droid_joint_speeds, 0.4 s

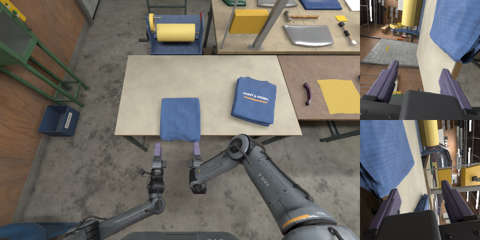R joints 52 0 -148 83 -43 -114 101, 365 -91 126, 99 2 -15, 15 0 99, 70. L joints -7 19 -70 78 71 3 -60, 361 123 126, 99 1 -14, -14 0 -99, 70. Torso joints 653. Base. Head 0 69. Camera 216 0 940, 36 0 -93, 0 -100 0

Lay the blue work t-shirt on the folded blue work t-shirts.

[0.01, 0.02, 0.03, 0.03, -0.03, -0.02, 0.00, 0.26, 0.00, 0.02, 0.00, 0.04, 0.00, -0.01, -0.02, 0.25, -0.077, 0.000, 0.000, 0.000, 0.00, 0.00]
